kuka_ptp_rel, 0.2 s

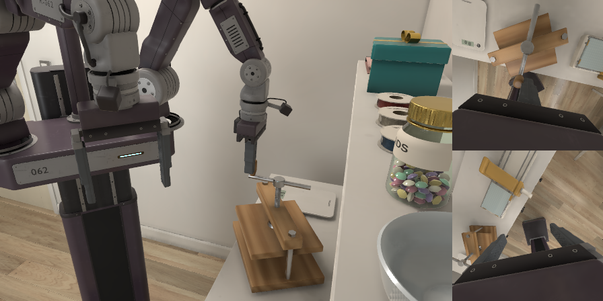R joints -31 37 62 0 80 31, 448 47 426, 0 0 -100, 0 -100 0, 110. L joints 47 19 132 1 31 -3, 249 383 286, -1 -3 -100, 71 -71 1, 0. Torso joints 872. Camera 951 -6 716, -82 37 -43, 41 91 0

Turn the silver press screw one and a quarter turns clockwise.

L: PTP_REL {A1 7.86, A2 1.47, A3 -2.39, A4 -0.45, A5 0.92, A6 -7.47}
